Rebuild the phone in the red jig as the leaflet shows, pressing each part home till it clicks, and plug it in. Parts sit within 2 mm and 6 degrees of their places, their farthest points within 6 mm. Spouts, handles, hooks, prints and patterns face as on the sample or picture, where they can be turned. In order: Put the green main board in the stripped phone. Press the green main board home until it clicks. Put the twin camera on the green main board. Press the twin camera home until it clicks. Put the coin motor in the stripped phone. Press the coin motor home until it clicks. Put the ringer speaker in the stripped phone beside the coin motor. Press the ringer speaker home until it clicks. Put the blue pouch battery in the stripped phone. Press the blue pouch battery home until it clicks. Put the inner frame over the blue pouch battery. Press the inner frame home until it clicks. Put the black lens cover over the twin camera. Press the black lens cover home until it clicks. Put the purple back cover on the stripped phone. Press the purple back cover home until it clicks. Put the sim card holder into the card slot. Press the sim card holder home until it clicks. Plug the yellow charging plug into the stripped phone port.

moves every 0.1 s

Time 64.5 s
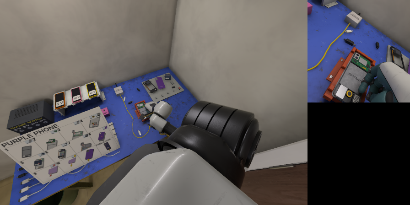C555 R494668341492600496456500590010t517529606i518565608m507543573r490540565l479539558e566623265 E453555

R503499489496500499500r500500501l500500502
R502500490497500500500
R501500494498500500500
R500500498
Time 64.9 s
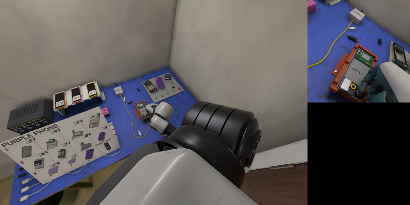C555 R496668338493599492456504589009t517530606i518565608m507543574r490540566l479539560e568622264 E453555

R499501500
R499502500
R498505500
R499507500
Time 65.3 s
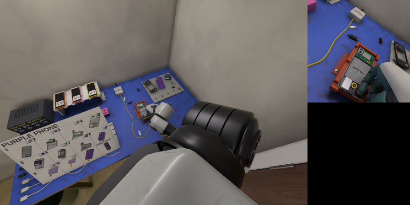C555 R495669338493599492455504589009t517530606i518564607m507543574r490540566l479539560e567622264 E453555

R499509500
R499512499i499501501
R500514498
R500517498i499503504
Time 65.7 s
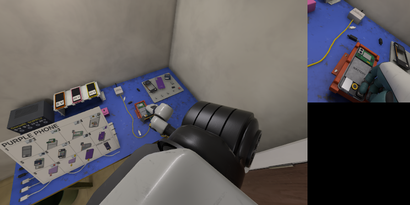C555 R495671339491599494455502589008t517530606i519562603m507543574r490540566l479539560e566622264 E453555

R501519497
R501521496i498505508
Ri497507510
Ri497509512
Ri496511513
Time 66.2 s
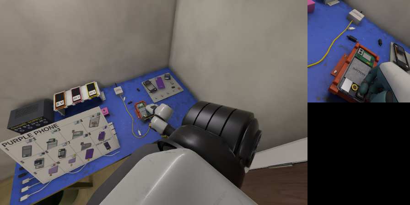C555 R494671340490599495455500589007t517530606i519559601m507543574r490540566l479539560e566622264 E453555

Ri496512513
Ri496513513
Ri496514513
R502519494i496514512
R502513494
R502506494i496515512
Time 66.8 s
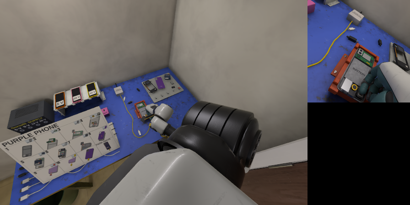C555 R494671340490599495455500589007t517530606i519560603m507543574r490540566l479539560e566622265 E453555

R501499495i496515511
R500494497
R500491499
R500489500
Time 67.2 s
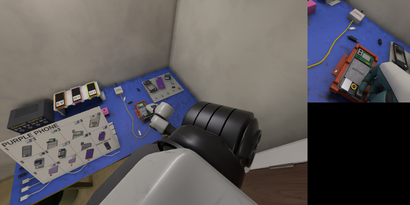C555 R495668338492599492456503590013t517530606i516571613m507543574r490540566l479539560e568622265 E453555

R499490499i499503501
R499492499i501493496
R498495499i502490494
hold
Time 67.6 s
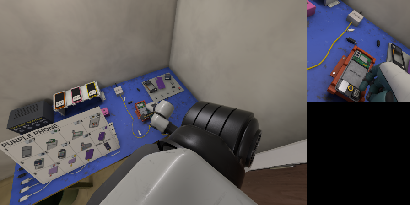C555 R496665338493599492456504589012t517529606i517569611m507543574r490540566l479539560e569621265 E453555

Ri501496497
R499499500
hold
R499497500t499487502i499513500
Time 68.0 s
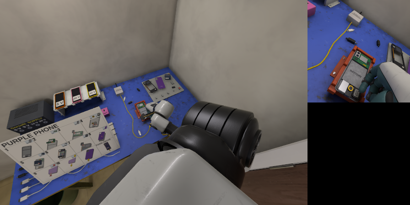C555 R496665338493599492456504589009t517530606i518565608m507543574r490540566l479539560e569621265 E453555

R499494500t498484503i498515502
R499490500
R499487500
R498486499
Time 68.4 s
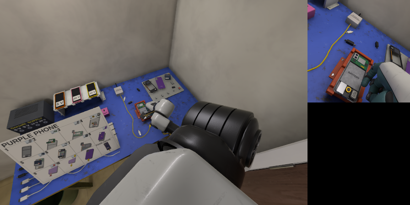C555 R496662338493599492455504589032t515514609i516580610m507543574r490540566l479539560e570620267 E453555

R498488499
R498492500
hold
hold
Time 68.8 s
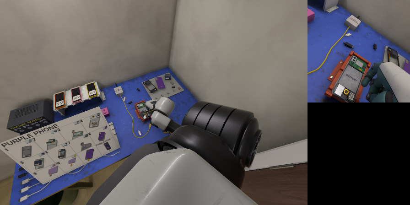C555 R496658338493599492456504589033t515514609i516580610m507543574r490540566l479539560e571620269 E453555

hold
B500500504
B499498516
B499496534
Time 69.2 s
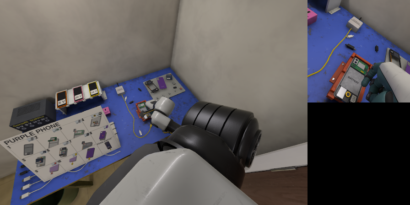C555 R496658338493599492456504589033t515514609i516580610m507543574r490540566l479539560e571620268 E453555

B498494550
B498493562
B497492567
B497492568
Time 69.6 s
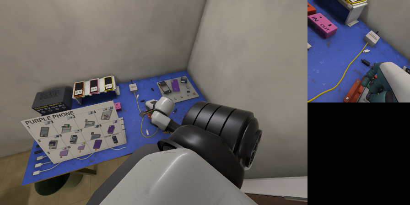C555 R496659338493599492455504589033t515514609i516580610m507543574r490540566l479539560e571620269 E453555

B497493563
B498494552
B499496536
B500498518
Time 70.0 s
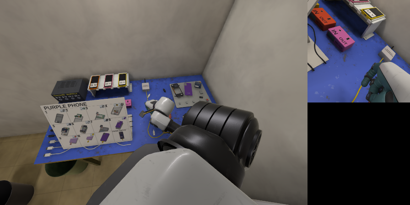C555 R495658338493599492456504589033t515514609i516580610m507543574r490540566l479539560e570620268 E453555

hold
hold
R499499499
hold
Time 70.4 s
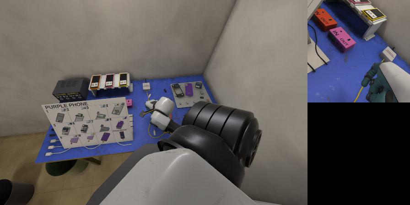C555 R496658338493599492456504589033t515514609i516580610m507543574r490540566l479539560e571620268 E453555

hold
hold
hold
R503499503500504500500
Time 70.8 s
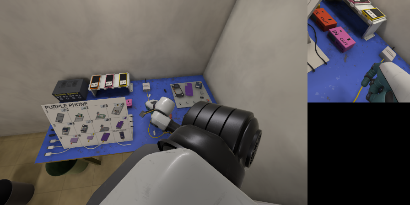C555 R496659338493599492456504589033t515514609i516580610m507543574r490540566l479539560e571620268 E453555

R508499507500510500500
R516499513500517501500
R523500518500524501500
R531500524500531502500
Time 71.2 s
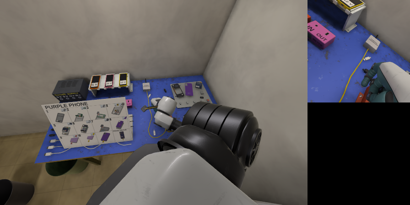C555 R503659344489599494481504598033t515514609i516580610m507543574r490540566l479539560e576616272 E453555

R537500528500537502500
R540499531501541502500
R541499531501542502500
R541500531502543501500
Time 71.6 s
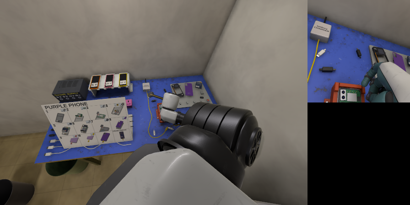C555 R517659355485599501529504596033t515514609i516580610m507543574r490540566l479539560e584607284 E453555

R541500531502543501500
R541500532502543501500
R542499533502542501500
R542499533502540501500
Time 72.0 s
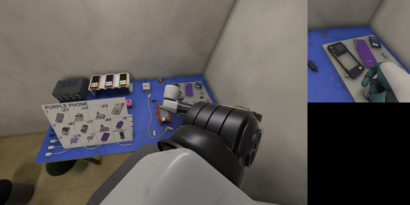C555 R537659370487598513581503559033t515514609i516580610m507543574r490540566l479539560e585601297 E453555

R543499533503537500500
R542498533503531500500
R542499532503525500500
R542499533503521500500
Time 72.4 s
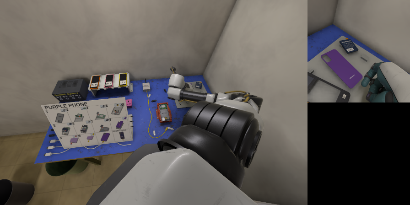C555 R555660383493597521598502521033t515514609i516580610m507543574r490540566l479539560e585592308 E453555

R543499533502520499500
R543498533502520499500
R543498533503519499500
R543499533503519499500
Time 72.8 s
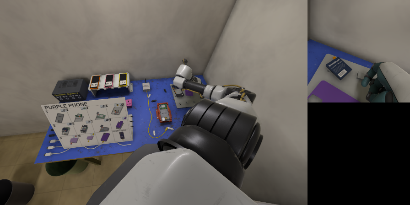C555 R573660397500597526600501494033t515514609i516580610m507543574r490540566l479539560e581591314 E453555

R541499532503518499500
R536499529502516498500
R531499525502514498500
R523500518502511498500
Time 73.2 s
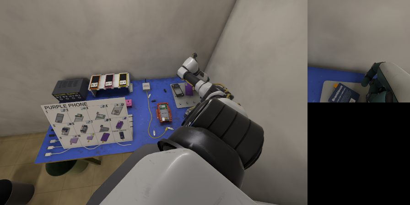C555 R588660409507596527596501472033t515514609i516580610m507543574r490540566l479539560e566598322 E453555

R518499513502508498500
R509499506501504499500
R502498501
hold
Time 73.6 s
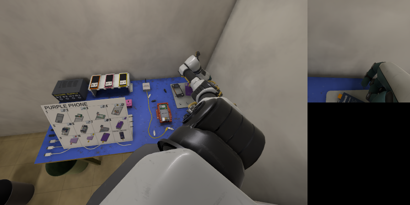C555 R591660412510596527594500467033t515514609i516580610m507543574r490540566l479539560e557597327 E453555

hold
hold
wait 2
R499497497
hold
